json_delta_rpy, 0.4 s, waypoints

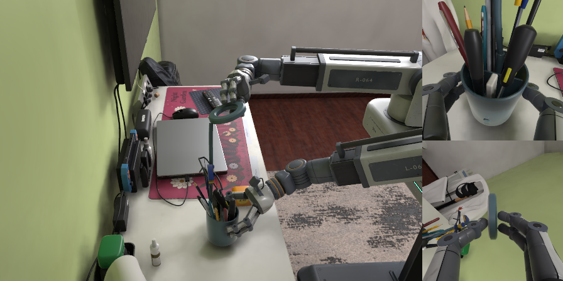R 617 -21 378, 28 96 2, 32 -11 94, 15, tips 0 -16 146, 12 16 146, -12 16 146. L 636 71 78, 88 32 -35, 34 -94 -1, 81, tips 0 51 146, 12 -47 147, -12 -47 147. Camera 705 791 820, -4 -83 -56, -100 4 0

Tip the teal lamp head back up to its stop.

{"right": {"position": {"x": -0.2, "y": -0.1, "z": 0.1}, "grip": 0.00, "thumb": {"thumb_x": 0.0, "thumb_y": 20.3, "thumb_z": -9.3}, "index": {"index_x": 0.0, "index_y": -15.7, "index_z": -5.3}, "middle": {"middle_x": 0.0, "middle_y": -15.1, "middle_z": -5.4}}, "left": {"position": {"x": -0.4, "y": -0.2, "z": 1.2}, "rotation": {"roll": 0.0, "pitch": -0.1, "yaw": 0.0}, "grip": 0.52, "thumb": {"thumb_x": 0.0, "thumb_y": -29.8, "thumb_z": -4.0}, "index": {"index_x": 0.0, "index_y": 23.5, "index_z": -2.8}, "middle": {"middle_x": 0.0, "middle_y": 22.4, "middle_z": -2.8}}}
